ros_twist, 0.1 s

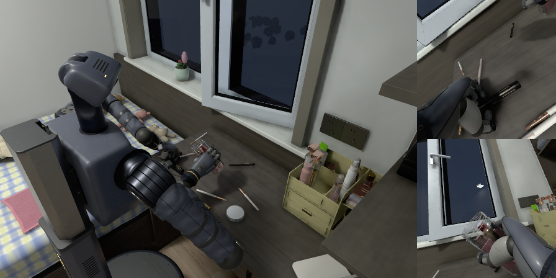R 470 -53 141, 80 53 -28, 56 -50 66, 36, tips 15 21 125, 20 81 127, 4 63 125, -13 79 122, -28 82 109. L 425 138 -3, -1 -10 -99, -99 12 0, 17, tips 17 -24 106, 17 -69 107, 7 -44 74, -10 -40 66, -21 -39 59. Base. Camera -226 -704 880, 60 55 -57, 68 -74 0

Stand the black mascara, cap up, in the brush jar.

right_twist: {linear: {x: 0.000, y: 0.000, z: 0.000}, angular: {x: 0.00, y: 0.00, z: 0.00}}
right_gripper: {position: 0.021}
right_thumb: {thumb_x: 0.000, thumb_y: 0.000, thumb_z: 0.000}
right_index: {index_x: 0.000, index_y: 0.000, index_z: 0.000}
right_middle: {middle_x: 0.000, middle_y: 0.000, middle_z: 0.000}
right_ring: {ring_x: 0.000, ring_y: -0.036, ring_z: -0.006}
right_little: {little_x: 0.000, little_y: 0.000, little_z: 0.000}
left_twist: {linear: {x: 0.000, y: 0.000, z: 0.000}, angular: {x: 0.00, y: 0.00, z: -0.04}}
left_gripper: {position: 0.010}
left_thumb: {thumb_x: 0.005, thumb_y: -0.025, thumb_z: 0.000}
left_index: {index_x: 0.006, index_y: 0.025, index_z: 0.000}
left_middle: {middle_x: 0.000, middle_y: 0.000, middle_z: 0.000}
left_ring: {ring_x: 0.000, ring_y: 0.000, ring_z: 0.000}
left_little: {little_x: 0.000, little_y: 0.000, little_z: 0.000}
cmd_vel: {linear: {x: 0.000, y: 0.000}, angular: {z: 0.00}}
